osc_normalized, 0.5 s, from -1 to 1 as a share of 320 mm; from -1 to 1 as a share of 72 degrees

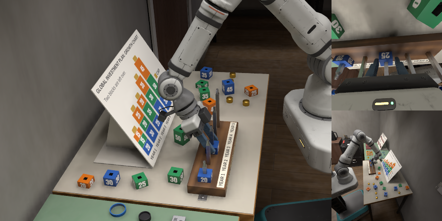R 445 114 55, -47 15 -87, -30 -95 0, 46. Base. Camera 594 1162 861, -2 -84 -54, -99 8 -8

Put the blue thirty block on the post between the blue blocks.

[0.086, 0.012, 0.249, -0.002, 0.005, 0.240, 0.16, 0.000, 0.000, 0.000]
